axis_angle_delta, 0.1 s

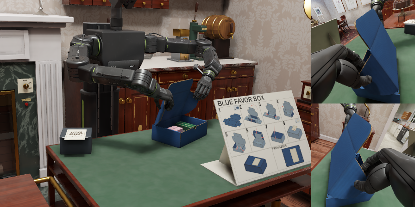R 561 -93 171, -35 32 -88, 34 92 20, 13, tips 12 25 104, 18 51 105, 3 50 105, -10 51 102, -23 53 92. L 504 157 170, -17 -44 -88, -72 66 -20, 11, tips 13 -27 105, 18 -50 106, 4 -51 105, -10 -52 102, -23 -53 92. Base. Camera 1627 -1029 556, -74 62 -26, 63 77 4

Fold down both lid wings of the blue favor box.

right position: -0.1 0.1 -0.2; rotation: 0.37 -0.42 0.83 2.4; gripper: 0.5; thumb: 0.0 0.3 0.0; index: 0.0 -0.6 0.0; middle: 0.0 -0.5 0.0; ring: 0.0 -0.6 0.0; little: 0.0 -0.5 0.0
left position: 0.0 0.0 -0.2; rotation: -0.27 -0.40 -0.88 2.3; gripper: 0.1; thumb: 0.0 -0.5 0.0; index: 0.0 0.6 0.0; middle: 0.0 0.5 0.0; ring: 0.0 0.5 0.0; little: 0.0 0.5 0.0
base: 0.0 0.0 0.0
